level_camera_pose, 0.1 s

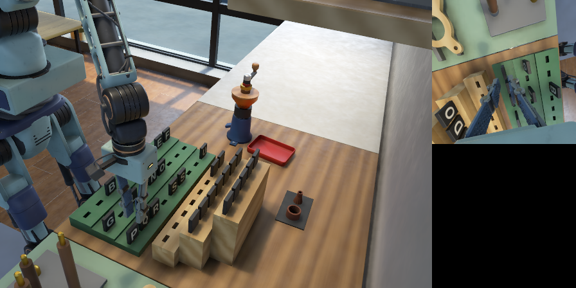R -140 606 569, 0 100 1, -90 -1 43, 22. Base. Camera 714, 4 58 81, 100 -7 0
R465651392500600501410499543022 B500500500

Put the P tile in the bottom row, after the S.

R463652390500600500410500543022
